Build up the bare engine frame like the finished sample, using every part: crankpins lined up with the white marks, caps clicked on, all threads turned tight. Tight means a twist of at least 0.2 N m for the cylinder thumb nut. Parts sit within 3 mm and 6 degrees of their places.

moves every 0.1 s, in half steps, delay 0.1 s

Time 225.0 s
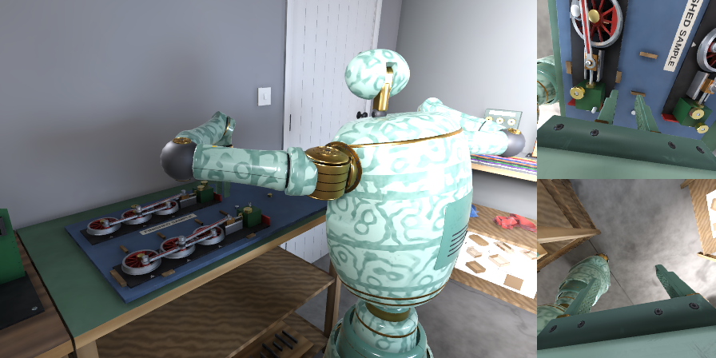C520 R656599571500600502588499548098e696562512 L466602499499600500433499574030e453553424

L535544592
L524552566502502500500
L515552544
L505540519
L499524506
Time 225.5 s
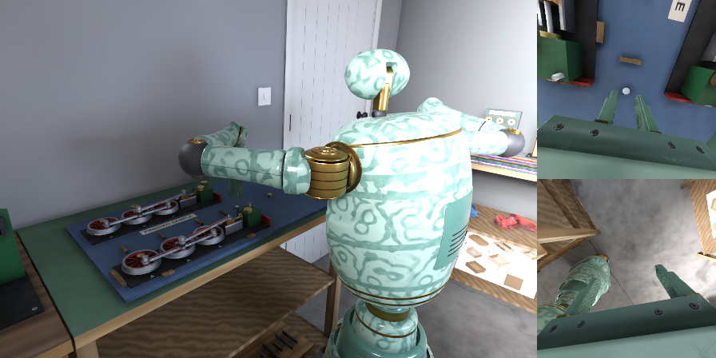C520 R656599571500600502588499548098e696562512 L473614518499600500434499575030e456558447

L498510500
hold
L500500498
hold
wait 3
L502506500
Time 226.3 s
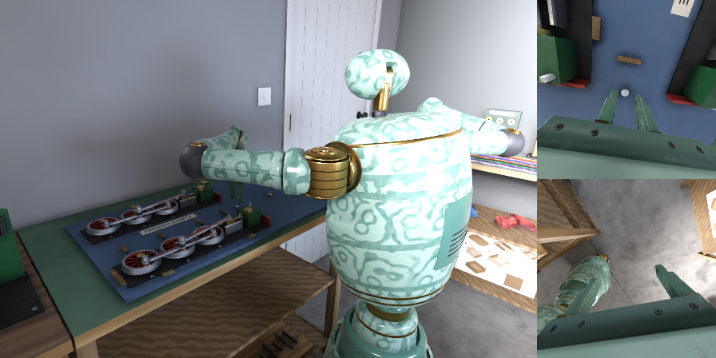C520 R656599571500600502588499548098e696562512 L473616519499600501434498575030e456560447

L504514499
L504524501500500498500
L504530501
L504528499
L503518497
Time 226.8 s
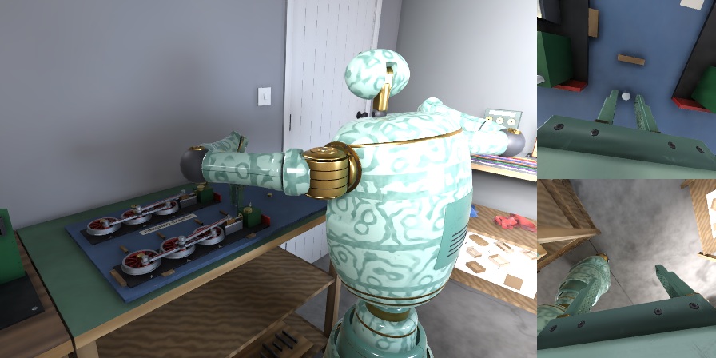C520 R656599571500600502588499548098e696562512 L473622519500600501434499575030e456563448

L501508498
L500502498
hold
hold
L500500500500500500470
hold
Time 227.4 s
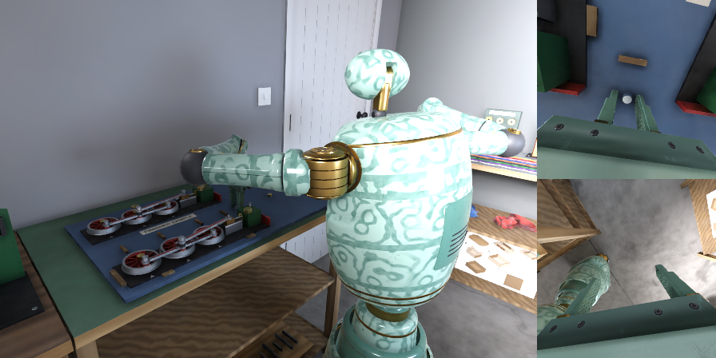C520 R656599571500600502588499548098e696562512 L474623519500600501434499575030e456564447

hold
L498498500
hold
hold
L502500500
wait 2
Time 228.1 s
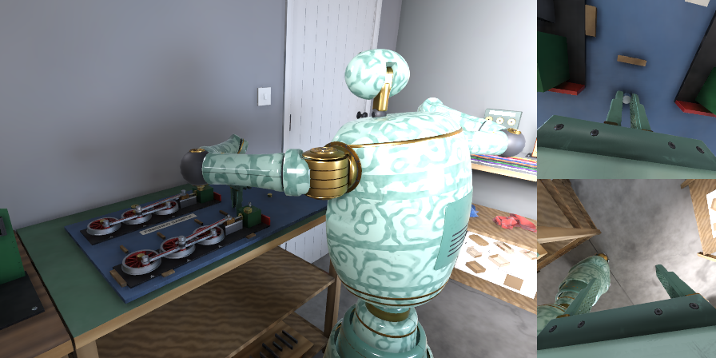C520 R656599571500600502588499548098e696562512 L473624519500600501434499575014e456564448

hold
L500486498
L499468496
L500442484500498500500
L500424465
L497420437
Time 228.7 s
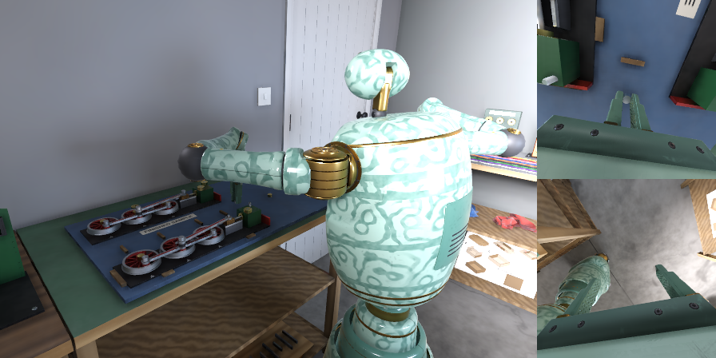C520 R656599571500600502588499548098e696562512 L473615517500600501434499575014e456561446

L495430413500498498500
L496454388498496499500
L494478374498494499500
L496494382
L495500396
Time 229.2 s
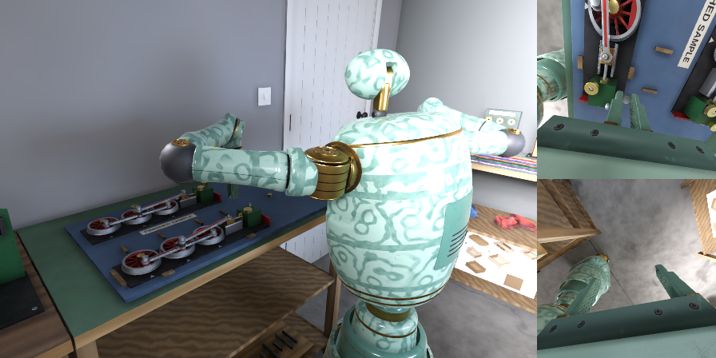C520 R656599571500600502588499548098e696562512 L472602490500600502431498573014e452553423

L496506425498498500500
L498514451
L500518475
L500518490
hold
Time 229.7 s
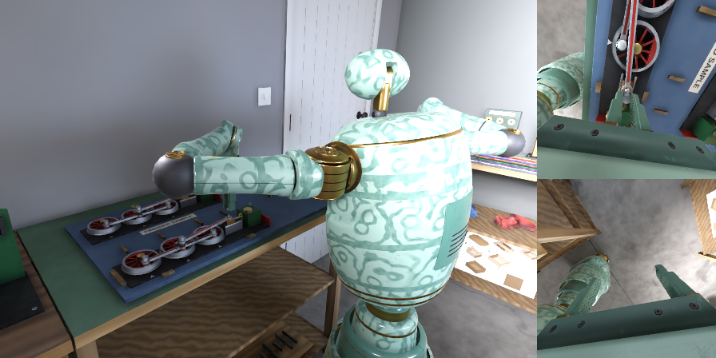C520 R656599571500600502588499548098e696562512 L471605476499600501431499572014e454555405

hold
L502500500
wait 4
L500500500
L498504500
L498506500
L498506500
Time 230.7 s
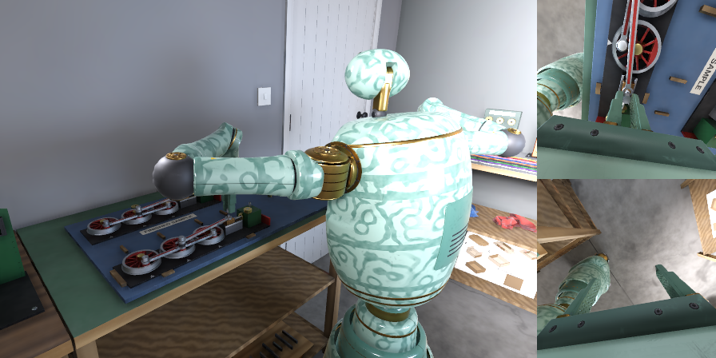C520 R656599571500600502588499548098e696562512 L471607476499600501431499572014e454556405

L498508500
L498508500
L500508498
L500508498
L500510500
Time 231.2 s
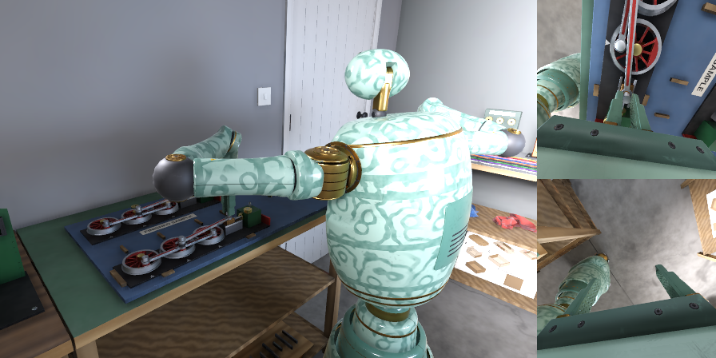C520 R656599571500600502588499548098e696562512 L471609476499600501431499572014e454557405

L500512500
L500516500
L500514500
L500514500
L500518500
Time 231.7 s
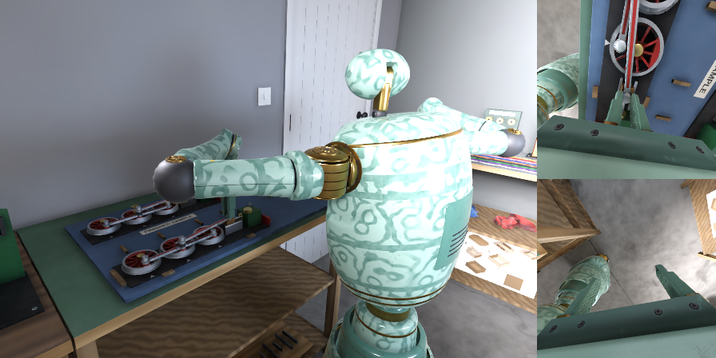C520 R656599571500600502588499548098e696562512 L471611476499600501431499572014e454557405

L498500500
L500498500
hold
L500498500
hold
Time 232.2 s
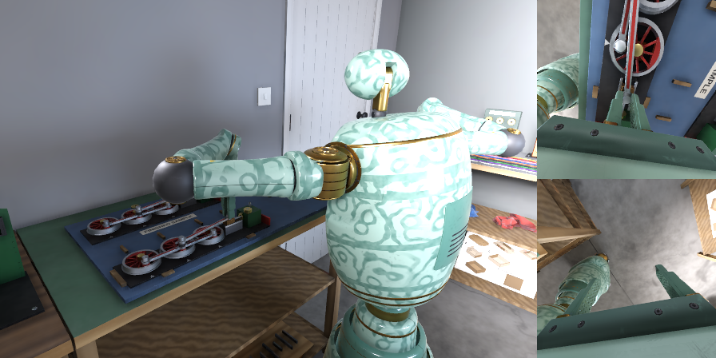C520 R656599571500600502588499548098e696562512 L471611476500600501431499572013e454557405

hold
L500498500500498500511
L500496500
L500498500500500500500
hold
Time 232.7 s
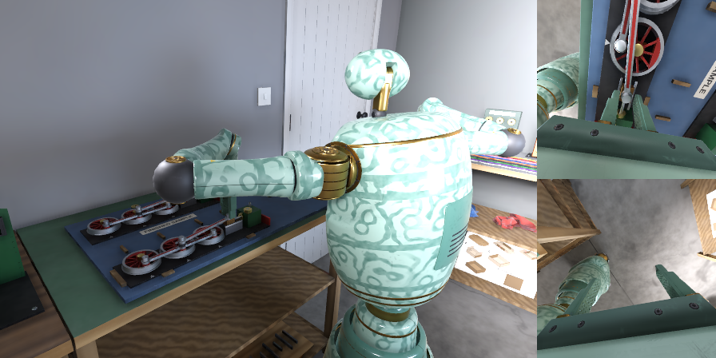C520 R656599571500600502588499548098e696562512 L471610476500600501430499572024e454557404

hold
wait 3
L502486500
L502474500500500500508
L503468505500496500500
L505472513500490500500
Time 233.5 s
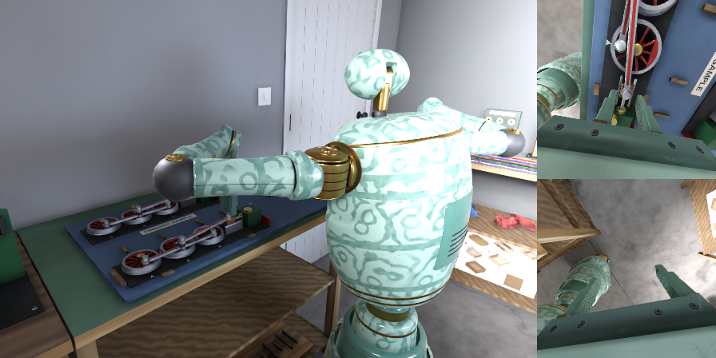C520 R656599571500600502588499548098e696562512 L471607476500600501430499572032e454556405

L514482534500480500500
L526494555500468500500
L537500584500452500500
L545498602500438500500
L550498613500432500500
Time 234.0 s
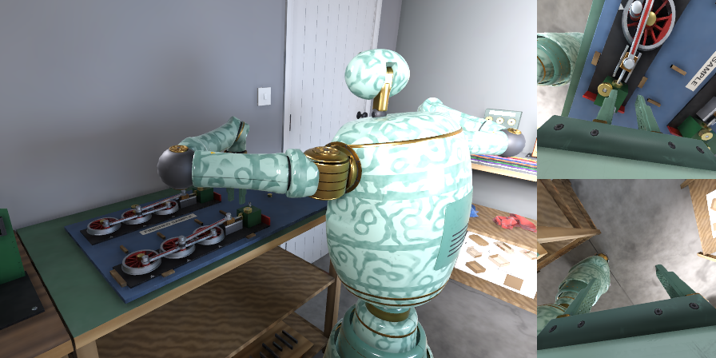C520 R656599571500600502588499548098e696562512 L477604491500600501412499548032e452555419

L553500619500430502500
L554500621502428501500
L555500625502426501500
L554500623502426501500
L554504621502428501500
